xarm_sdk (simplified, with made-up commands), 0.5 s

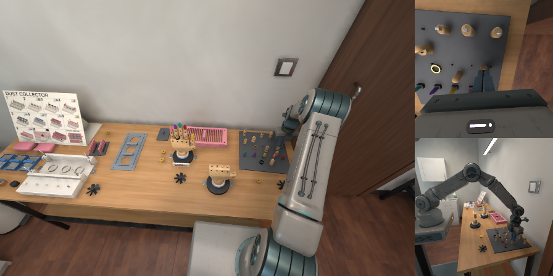R 642 -183 51, 0 0 -100, 13 -99 0, 3. Base. Camera 2 158 784, 66 7 -75, 10 -99 0
arm.set_servo_cartesian([641.6, -183.1, 50.8, -179.9, 0.0, 7.4])
arm.set_gripper_position(25)
base.move(0.0, 0.0, 0.0)

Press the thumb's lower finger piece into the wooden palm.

arm.set_servo_cartesian([640.9, -183.3, 64.9, -180.0, 0.0, 7.3])
arm.set_gripper_position(2)
